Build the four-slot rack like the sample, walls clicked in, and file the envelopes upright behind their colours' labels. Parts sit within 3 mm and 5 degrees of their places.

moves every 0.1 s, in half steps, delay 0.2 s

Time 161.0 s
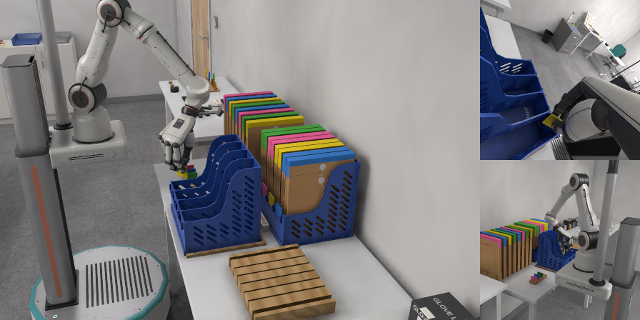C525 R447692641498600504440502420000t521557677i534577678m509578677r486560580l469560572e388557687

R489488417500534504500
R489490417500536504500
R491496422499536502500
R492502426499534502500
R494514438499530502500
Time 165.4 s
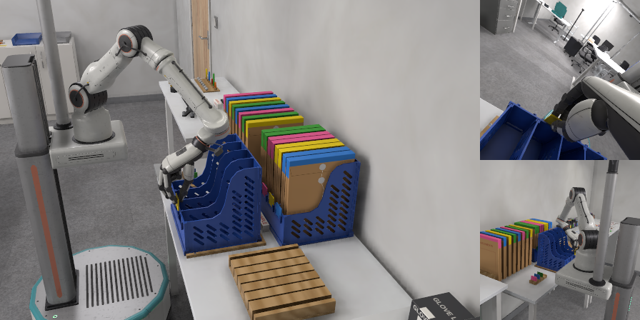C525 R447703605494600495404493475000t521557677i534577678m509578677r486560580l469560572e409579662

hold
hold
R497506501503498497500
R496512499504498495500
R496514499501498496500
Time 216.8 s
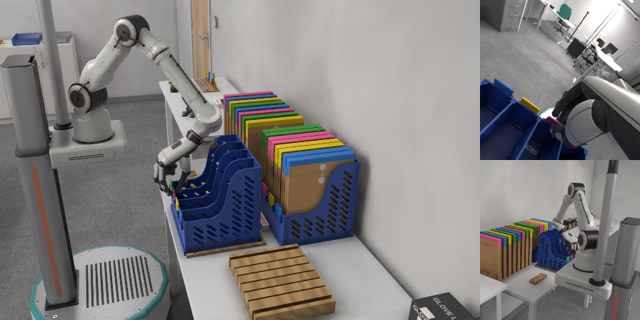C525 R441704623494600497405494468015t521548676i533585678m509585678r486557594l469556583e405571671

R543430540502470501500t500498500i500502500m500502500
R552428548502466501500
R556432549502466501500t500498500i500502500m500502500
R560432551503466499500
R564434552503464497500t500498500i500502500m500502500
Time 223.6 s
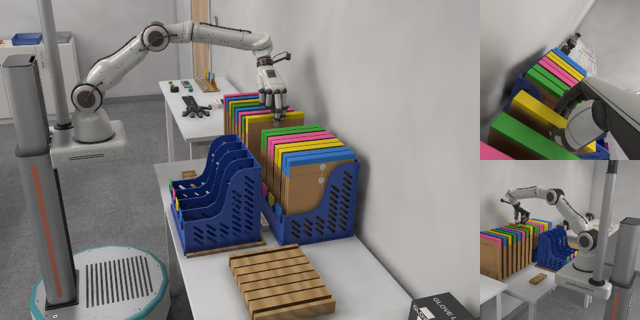C525 R537655688501600499527499404024t522543676i533589677m509589677r486559581l469559573e420582704

R459410491
R447414488
R437416487
R435418486
R435418486
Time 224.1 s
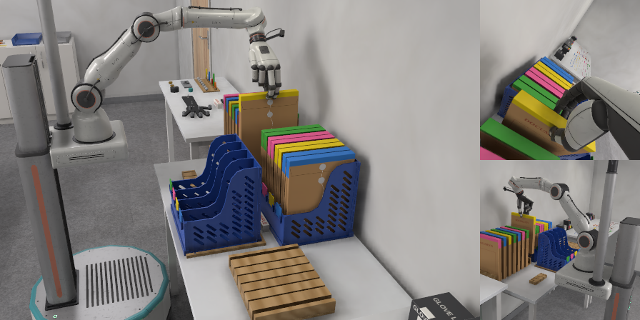C525 R528631686501600499527499404024t522543676i533589677m509589677r486560580l469560572e410572702

R436416482
R441412482
R443410481
R443410481
R441412482
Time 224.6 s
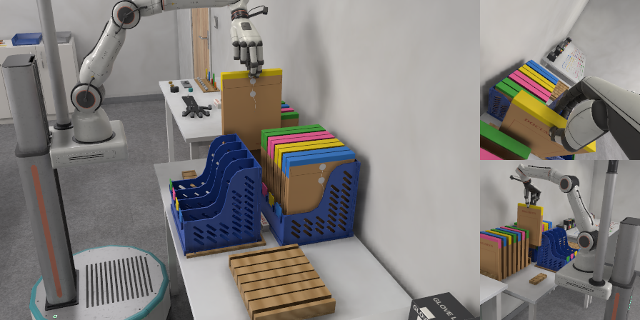C525 R512609682502600499527499404024t522543676i533589677m509589677r486560580l469560572e394560700

R437410485
R437412487497500501500
R439416485
R446426479
R456436470
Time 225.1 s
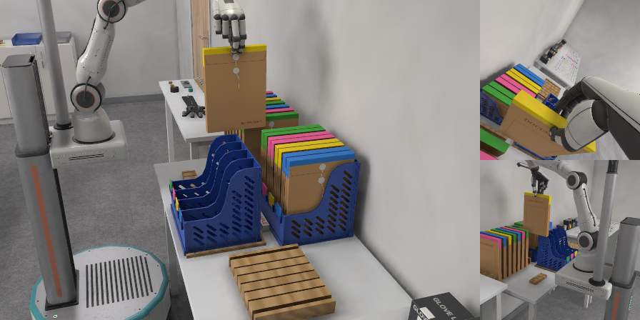C525 R495585677502600499527498404024t522543676i533589677m509589677r486560580l469560572e382555698

R465452457
R473472443
R476486427
R476496412
R474498405
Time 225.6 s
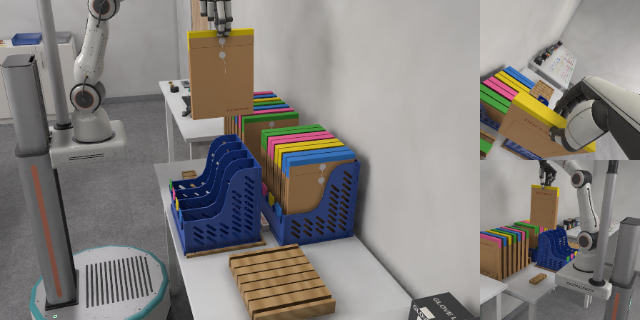C525 R484571668501600499527498404024t522543676i533588677m509589677r486560580l469560572e376552695

R471494397
R471490395
R475490392
R483496399
R491508407t500519494m499489496r500502499
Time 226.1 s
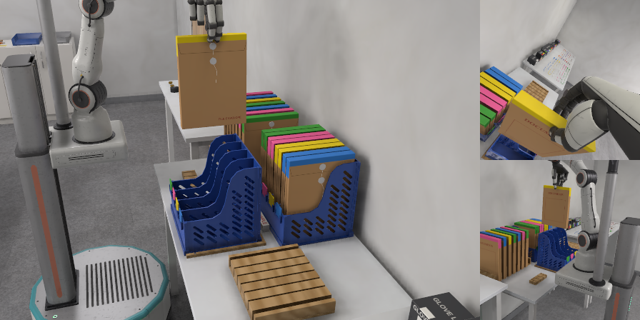C525 R478571641500600499527499404024t522543676i533589677m509589677r486560580l469560572e371551690

R498522422
R505536436
R508542456497500497500
R508542473
R506534485
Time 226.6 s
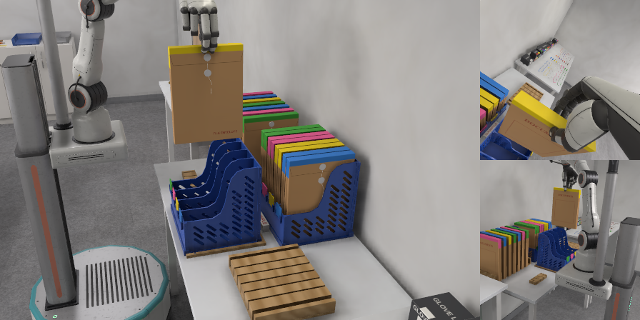C525 R476576617500600499527499404024t521542676i533588677m509588677r486561579l469560572e373552685

R504522495
R502510501
hold
hold
hold
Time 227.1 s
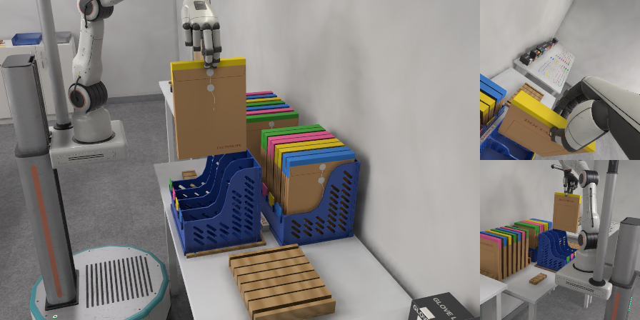C525 R478586613501600498527498404024t521542676i533588677m509588677r486561579l469560572e372552685

hold
hold
hold
R497494503
hold
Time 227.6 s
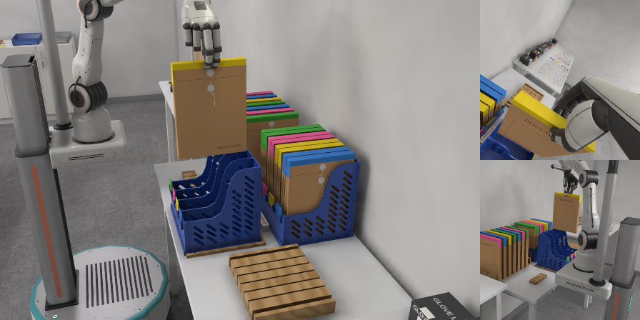C525 R478586613502600498527498404024t521542676i533588677m509588677r486561579l469560572e372552685

R497494503
hold
hold
R497506501t501520495i499491498
R498522499
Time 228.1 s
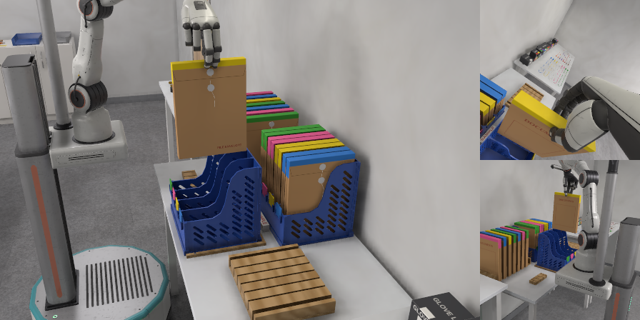C525 R478586613502600498527498404024t521542676i533588677m509588677r486561579l469560572e372552685

R501544498
R501562498500502500500
R503584499
R504596500
R506602500
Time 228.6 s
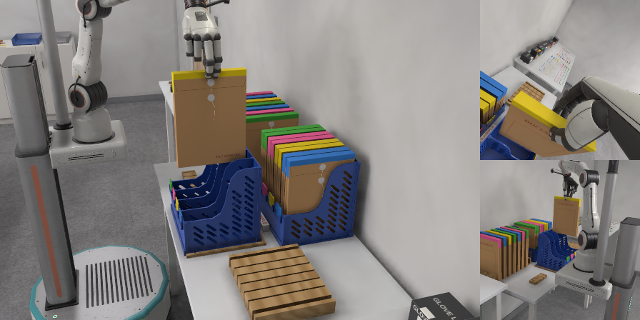C525 R478596612501600498527498404024t521542676i533588678m509588677r486561579l469560572e370551686

R506604500
R505604498
R503596497
R500590496
R498584493
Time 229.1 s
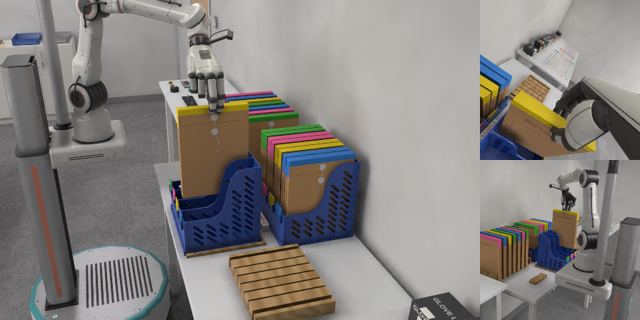C525 R480625612501600499527498404024t521542676i533588678m509588677r486561579l469560572e371552685

R498576493
R498568493
R498556495
R497544497
R496526499
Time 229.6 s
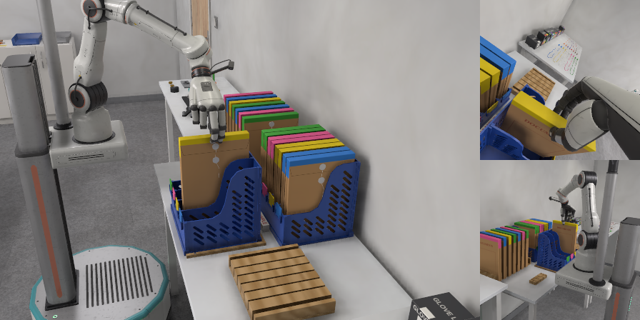C525 R481649610501600499527498404024t521542676i533588678m509588677r486561579l469560572e376553683

R496514500
R497502501
hold
hold
R497494501
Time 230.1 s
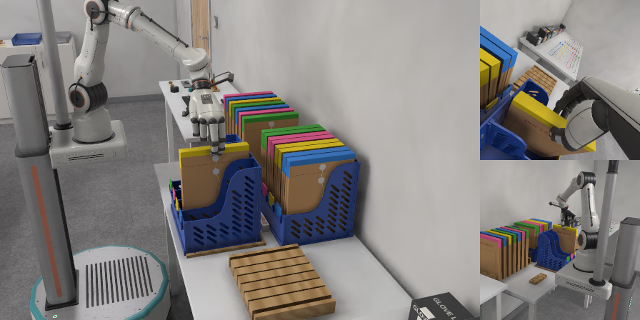C525 R481658609502600499527498404024t521542676i533588678m509588677r486561579l469560572e379554681

hold
R497500501
R499504502
R499506502
R499504502500502500500
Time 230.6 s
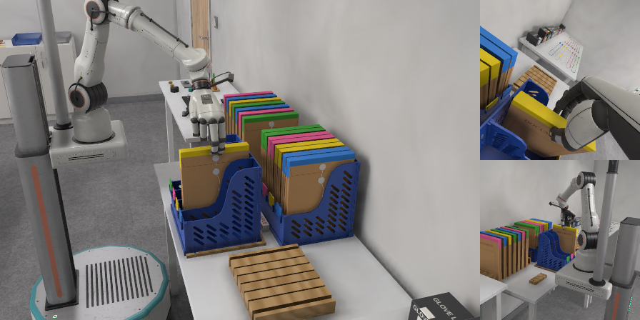C525 R481658609502600498527498404024t521542676i533588678m509588677r486561579l469560572e379554681

R497502501
R497502501
R497502501
R497502501
hold
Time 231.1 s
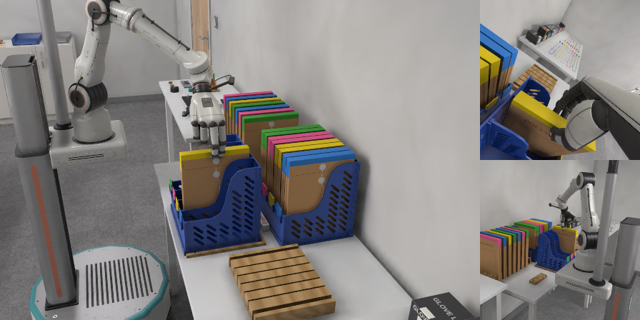C525 R481661609501600499526498403024t521542676i533588678m509588677r486561579l469560572e380555681

R497502501t501515496i499493498m500491496
Rt500505499i500498499m500497499
Rt500499500i500501500m500501500
Rt500499500i500501500
Rt500498500i500502500m500502500
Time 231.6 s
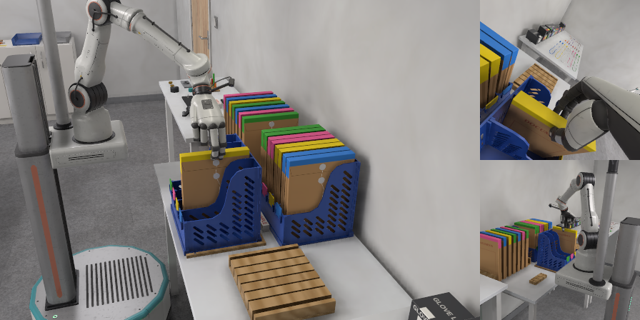C525 R481662609502600499526498403026t521542677i534589678m509589678r486561579l469560572e381555680

Rt500498500i500502500m500502500
Rt500497500i500504500m500504500
Rt500498500i500503500
Ri500503500r500499502l500499502
R499498502r500498506l501497504
Rr500495507l501497508
Rm500501500r500498508l501499504
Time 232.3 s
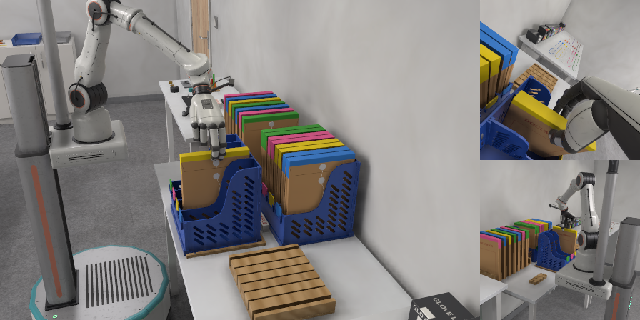C525 R481662609501600499526498403035t521538677i534594678m509594678r486561580l469560573e381555681

R497498501l500500502
Rr500500506l500500502
Rr500500503
R497496501r500500503l501500502
R497482501r500500502l501500502
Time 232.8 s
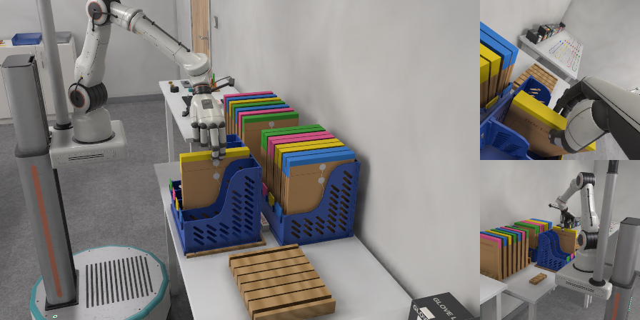C525 R481662610501600499526498403036t521538677i534595678m509595678r486558590l469557580e381555681

R499466502l500500502
R500452504l500500502
R503448510l500499502
R515456529l501499501
R531468553l501499501
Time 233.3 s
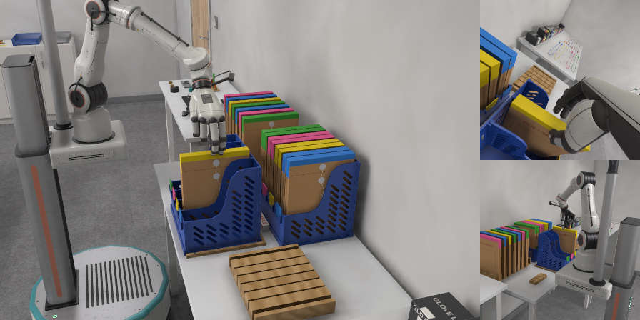C525 R481656610502600498526498403036t521538677i534595678m509595678r486557594l469557583e378554682

R545478573501498503500
R553484586
R555490592501500503500
R553492591
R553494591
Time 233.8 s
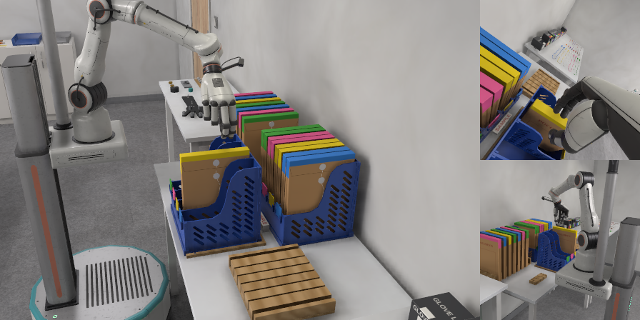C525 R491647625501600499527499404036t521538677i534595678m509595678r486557594l470555585e381555685

R553496591
R552498593504498501500
R552498593
R552498593
R549500591
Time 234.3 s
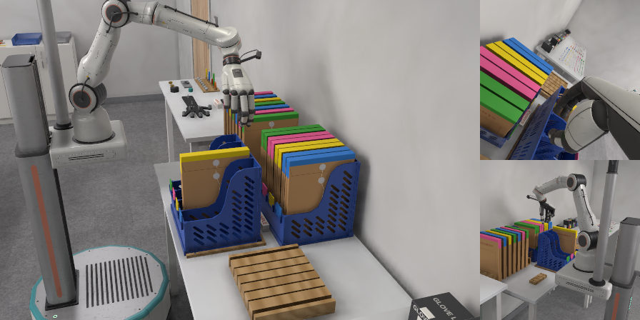C525 R506646650499600499526499404036t521538677i534595678m509595678r486557594l470555585e392559691

R551500592
R550502594
R547506595503498497500
R546508592501498496500
R545510585
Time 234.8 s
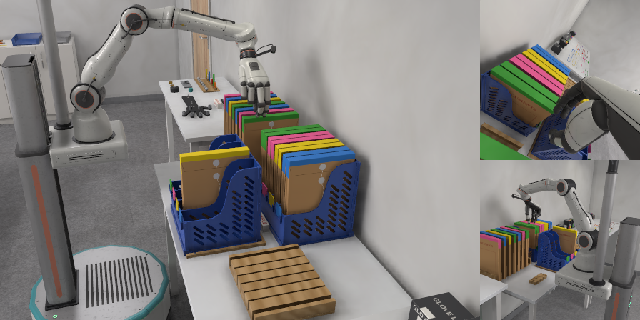C525 R521646676499600499527499404036t521538677i534595678m509595678r486557594l470555585e405567699

R540516580
R529516558
R517512534
R506506513
hold
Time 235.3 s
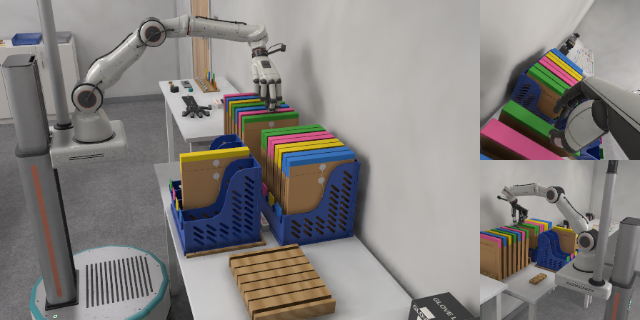C525 R533650699500600499527499404036t521538677i534595678m509595678r486557594l470555585e417580708

R499498497
hold
hold
R496508499501500498500
R494516498
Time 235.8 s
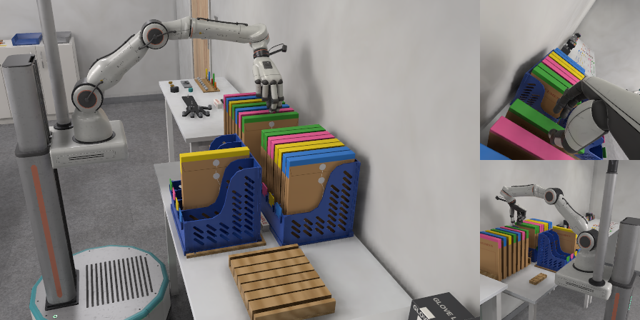C525 R534651701500600500527499404036t521538677i534595678m509595678r486557594l470555585e418581709

R494520498501500498500
R496520499
R498522499
R498522499
R498520499
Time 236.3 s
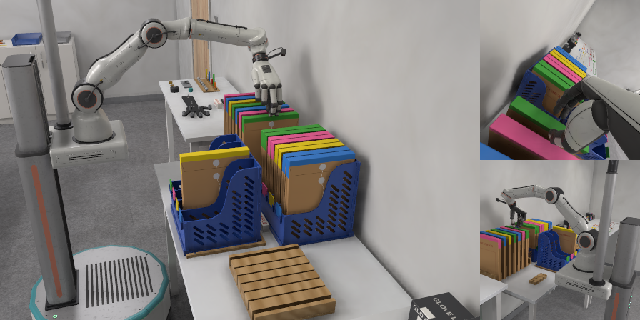C525 R533656700502600500527500404036t521538677i534595678m509595678r486557594l470555585e417580709

R498518499
R496510499
hold
R498498499
Rt500503500i500497500m500498500
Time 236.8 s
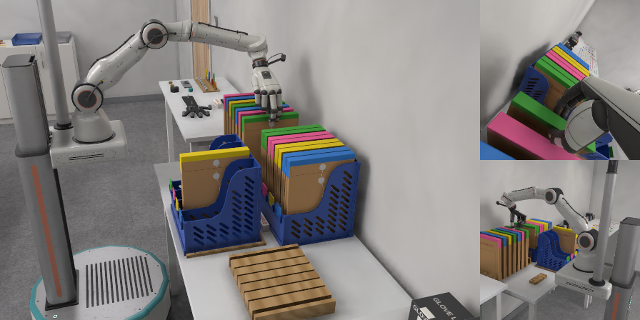C525 R533661700502600500527500404036t521538676i534595678m509595678r486557594l470555585e418581709

Rt500505500i500495500m500495500
Ri500495500
Rt500498500i500495500m500495500
Ri500499500m500495500
Rm500495500
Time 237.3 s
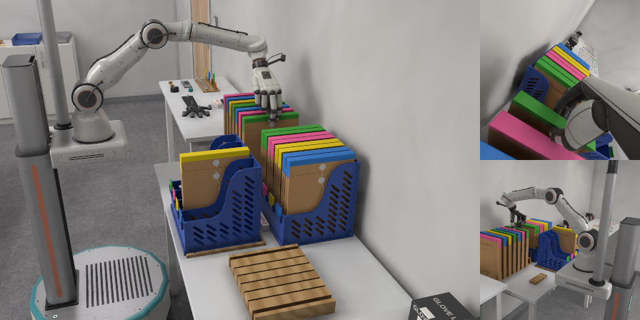C525 R534661701502600500527500404028t521541677i534591678m509591678r486557594l470555585e418581709

Rm500495500
Rt501508499i499496499m500498499r500500499l500500499
Rt502517496i499492498m499495497r500500496l501500496
Rt502523494i499489497m499492496
Rt502520494r500500496l501501496
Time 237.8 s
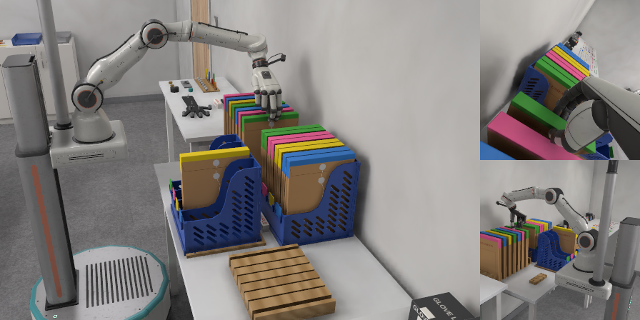C525 R534661700502600500527500404026t521540677i533588678m509587678r486557593l470555584e418581709

Rt502520495i499490497m500490496r500500496l501501496
Rr500500496
Rr500501496l500501497
Rr500501496l500501497
R498496499
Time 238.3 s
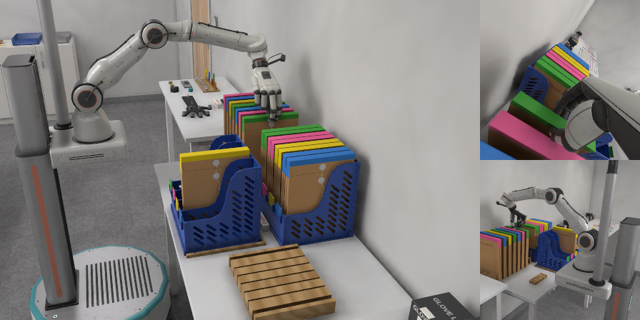C525 R533661700502600500527500404024t521541676i534587678m509587678r486557587l470557577e418581709

R498486499r499501496l500501497
R500472500
R499448497
R493430495i498490497r500502498l500501499
R486410492
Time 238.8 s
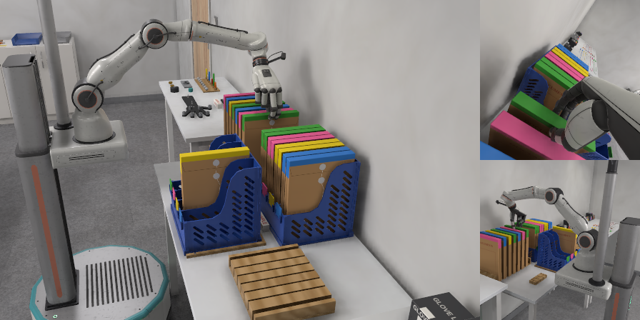C525 R534658701501600500527500404024t521541676i534587678m509587678r486558581l469558573e418581709

R478402490
R469404486r499502499
R458408480500498500500
R447414476
R438420472
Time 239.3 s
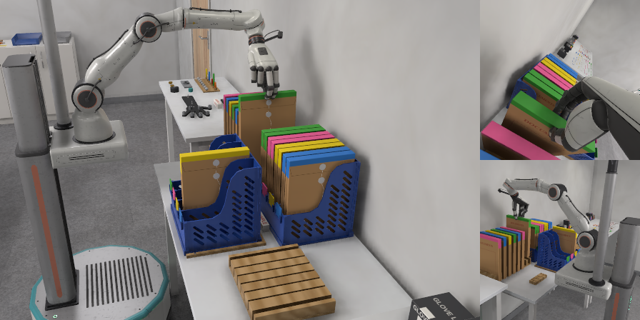C525 R529635698502600500527499404024t521541676i534587678m509587678r486561579l469559572e412575707

R435426469499500502500
R433424464
R433422464499498502500
R433418464
R436422467
